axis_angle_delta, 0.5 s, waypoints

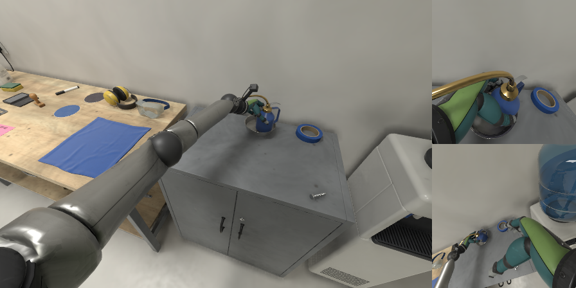R 574 -273 421, 21 81 -55, 86 -42 -30, 96, tips 15 -12 123, 21 106 124, 4 106 125, -13 107 122, -28 104 102. L 832 43 91, 14 -76 -63, -99 -17 -1, 69, tips 15 -5 125, 21 -88 125, 4 -89 125, -12 -87 122, -27 -82 111. Camera 128 28 556, 68 25 -69, 34 -94 0

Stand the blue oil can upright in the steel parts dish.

right position: 0.0 0.0 0.0
left position: 0.0 0.0 -0.8; rotation: -0.10 -0.62 0.78 0.1; gripper: 5.4; thumb: 0.3 -3.4 -0.4; index: -0.1 1.8 -0.1; middle: 0.0 1.0 -0.1; ring: 0.1 0.5 0.0; little: -0.1 -0.1 -0.1
